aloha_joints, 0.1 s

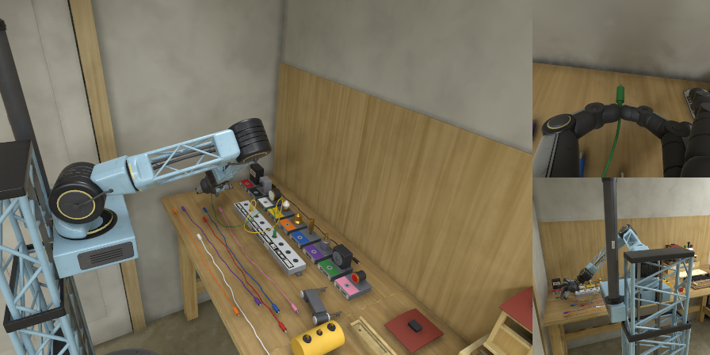R joints 12 74 51 112 -5 -11 3, 597 492 74, 13 76 -63, 99 -3 16, 0, tips 0 -12 158, 30 109 169, 0 7 161, -30 109 169. Torso joints 664. Base. Camera 112 -981 973, 42 77 -47, 89 -46 5
[0.208, 1.296, 0.893, 1.961, -0.089, -0.186, 0.058, 0.00, 0.000, -0.012, 0.158, 0.030, 0.109, 0.169, 0.000, 0.007, 0.161, -0.030, 0.109, 0.169, 0.664, 0.000, 0.000, 0.000]

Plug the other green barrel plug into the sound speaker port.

[0.216, 1.292, 0.896, 1.967, -0.091, -0.183, 0.058, 0.00, 0.000, -0.003, 0.153, 0.030, 0.105, 0.172, 0.000, -0.007, 0.152, -0.030, 0.104, 0.172, 0.664, 0.000, 0.000, 0.000]
